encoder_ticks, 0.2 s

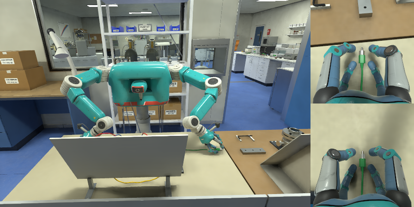R joints 86 38 -110 88 76 -96 -64, 467 -328 24, 0 -73 -69, -70 49 -52, 39, tips 0 -26 123, 27 0 123, 0 26 123, -26 0 123. L joints 70 52 -91 86 -127 97 93, 506 434 24, 8 72 -69, 76 40 51, 40, tips 0 27 123, 27 0 123, 0 -27 123, -27 0 123. Torso joints 472. Base. Camera 1263 80 582, -93 2 -36, 3 100 -2
3026,2480,794,3047,2910,960,1324,39,0,-26,123,27,0,123,0,26,123,-26,0,123,2849,2642,1012,3024,599,3152,3112,40,0,27,123,27,0,123,0,-27,123,-27,0,123,472,0,0,2048

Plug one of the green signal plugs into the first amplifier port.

3026,2479,794,3047,2909,961,1324,30,0,-21,123,22,0,123,0,21,123,-21,0,123,2849,2642,1012,3023,599,3151,3111,31,0,22,123,21,0,123,0,-23,123,-22,0,123,471,0,0,2048
